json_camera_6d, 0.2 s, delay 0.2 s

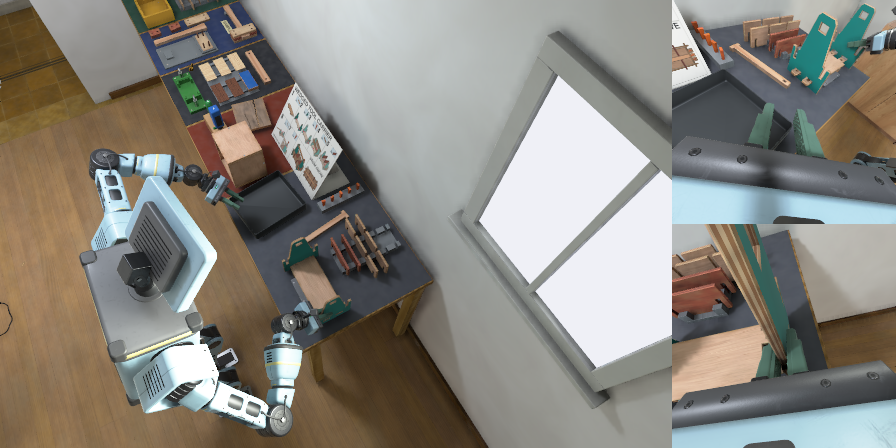R -31 334 1755, 72 -6 69, 48 77 -43, 9. L -392 -84 1875, 82 51 26, -36 81 -45, 27. Base. Camera 1791, 0 -48 -87
{"right": {"position": [-0.031, 0.334, 1.755], "rotation": [0.506, -0.637, -0.581, 0.478, 0.768, -0.425], "gripper": 0.009}, "left": {"position": [-0.392, -0.084, 1.875], "rotation": [0.441, -0.281, -0.852, -0.360, 0.815, -0.455], "gripper": 0.027}, "base": [0.000, 0.000, 0.000]}

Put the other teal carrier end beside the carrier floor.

{"right": {"position": [-0.032, 0.333, 1.757], "rotation": [0.506, -0.633, -0.586, 0.478, 0.771, -0.421], "gripper": 0.000}, "left": {"position": [-0.392, -0.084, 1.875], "rotation": [0.437, -0.280, -0.855, -0.362, 0.815, -0.452], "gripper": 0.027}, "base": [0.000, 0.000, 0.000]}
